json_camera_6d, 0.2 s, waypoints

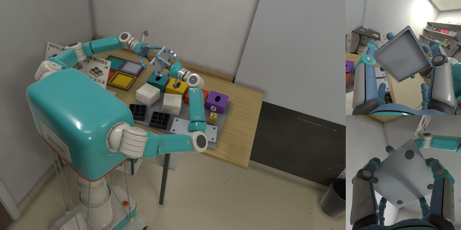R -53 -266 1430, -75 -51 42, -33 -25 -91, 117, tips 0 -67 124, 66 0 123, 0 64 124, -66 0 124. L -92 -291 1451, 74 52 -42, -14 -50 -86, 126, tips 0 73 123, 73 0 123, 0 -72 124, -72 0 123. Base. Camera 2023, 9 -71 -70
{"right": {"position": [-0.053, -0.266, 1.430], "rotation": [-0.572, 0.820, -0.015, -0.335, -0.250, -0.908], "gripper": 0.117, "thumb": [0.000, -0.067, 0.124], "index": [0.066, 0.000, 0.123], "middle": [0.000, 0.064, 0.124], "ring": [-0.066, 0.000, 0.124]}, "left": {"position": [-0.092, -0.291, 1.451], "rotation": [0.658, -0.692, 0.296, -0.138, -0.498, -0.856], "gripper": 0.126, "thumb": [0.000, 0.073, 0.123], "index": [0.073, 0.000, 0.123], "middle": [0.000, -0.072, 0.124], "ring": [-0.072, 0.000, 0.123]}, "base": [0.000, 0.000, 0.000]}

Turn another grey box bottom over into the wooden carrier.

{"right": {"position": [-0.053, -0.266, 1.430], "rotation": [-0.572, 0.820, -0.016, -0.334, -0.250, -0.909], "gripper": 0.102, "thumb": [0.000, -0.060, 0.125], "index": [0.053, 0.002, 0.126], "middle": [-0.001, 0.054, 0.126], "ring": [-0.054, 0.002, 0.126]}, "left": {"position": [-0.073, -0.279, 1.442], "rotation": [0.658, -0.695, 0.289, -0.140, -0.491, -0.860], "gripper": 0.126, "thumb": [0.000, 0.073, 0.123], "index": [0.073, 0.000, 0.123], "middle": [0.000, -0.072, 0.124], "ring": [-0.072, 0.000, 0.123]}, "base": [0.000, 0.000, 0.001]}
